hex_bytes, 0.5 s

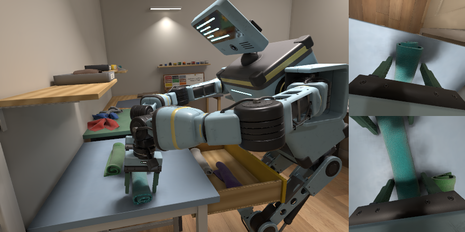R -156 380 698, -11 95 -29, -97 -16 -19, 73. L -126 381 566, -16 99 1, -97 -16 -19, 74. Base. Camera 1162, -1 25 97, 100 5 0

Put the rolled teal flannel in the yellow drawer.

7FE7FA80F8088057E56AA80080080080080080069C800800800
